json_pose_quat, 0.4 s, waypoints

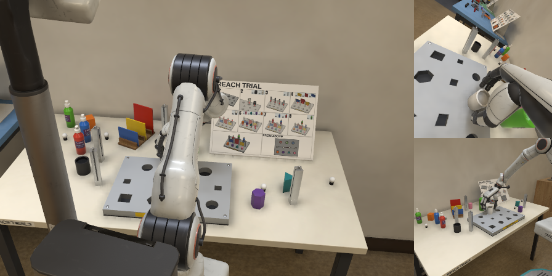R 635 214 842, 0 0 -100, 13 99 0, 78, tips 21 17 177, 34 116 178, 9 115 178, -14 57 92, -30 56 83. Base. Camera -478 -236 1736, 80 24 -56, 30 -95 2
{"arm": {"position": [0.635, 0.214, 0.842], "rotation": [0.001, -0.065, -0.998, 0.001], "gripper": 0.078, "thumb": [0.021, 0.017, 0.177], "index": [0.034, 0.116, 0.178], "middle": [0.009, 0.115, 0.178], "ring": [-0.014, 0.057, 0.092], "little": [-0.030, 0.056, 0.083]}, "base": [0.000, 0.000, 0.000]}

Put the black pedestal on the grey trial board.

{"arm": {"position": [0.635, 0.214, 0.846], "thumb": [0.021, 0.016, 0.177], "middle": [0.009, 0.116, 0.178], "ring": [-0.014, 0.057, 0.094], "little": [-0.030, 0.056, 0.084]}}
